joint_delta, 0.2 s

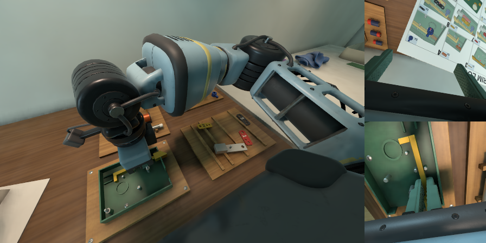R joints 133 16 -85 114 -81 94 9, 396 -9 36, 0 0 -100, 100 -1 0, 7. L joints 169 60 -74 114 -67 115 -120, 397 300 317, 41 0 -91, 0 100 0, 110. Torso joints 260. Base. Head -27 48. Camera 228 -36 339, 60 -31 -74, -45 -89 0

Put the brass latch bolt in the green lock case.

R500500500500500500500510 E500500
